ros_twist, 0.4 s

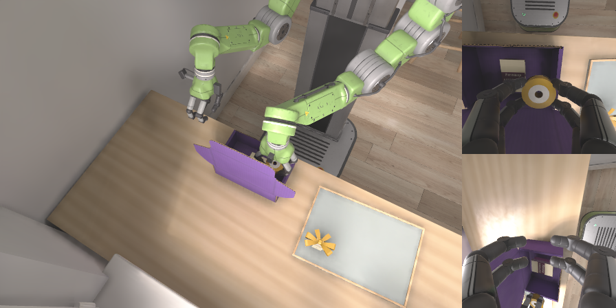R 447 -272 169, 31 4 -95, -95 0 -31, 33, tips 19 -25 130, 18 25 131, -18 25 131, -18 -25 131. L 480 -4 125, -1 1 -100, 0 100 1, 37, tips 19 26 146, 18 -27 146, -18 -27 146, -18 26 146. Base. Camera 878 127 1055, -35 -26 -90, -48 87 -6

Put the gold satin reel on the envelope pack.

right_twist: {linear: {x: 0.000, y: -0.002, z: -0.001}, angular: {x: 0.00, y: 0.00, z: 0.00}}
right_gripper: {position: 0.034}
right_thumb: {thumb_x: 0.000, thumb_y: 0.000, thumb_z: 0.000}
right_index: {index_x: 0.000, index_y: 0.000, index_z: 0.000}
right_middle: {middle_x: 0.000, middle_y: 0.000, middle_z: 0.000}
right_ring: {ring_x: 0.000, ring_y: 0.000, ring_z: 0.000}
left_twist: {linear: {x: 0.008, y: -0.157, z: -0.138}, angular: {x: 0.01, y: 0.01, z: 0.00}}
left_gripper: {position: 0.023}
left_thumb: {thumb_x: 0.000, thumb_y: 0.000, thumb_z: 0.000}
left_index: {index_x: 0.000, index_y: 0.000, index_z: 0.000}
left_middle: {middle_x: 0.000, middle_y: 0.000, middle_z: 0.000}
left_ring: {ring_x: 0.000, ring_y: 0.000, ring_z: 0.000}
cmd_vel: {linear: {x: 0.000, y: 0.000}, angular: {z: 0.000}}
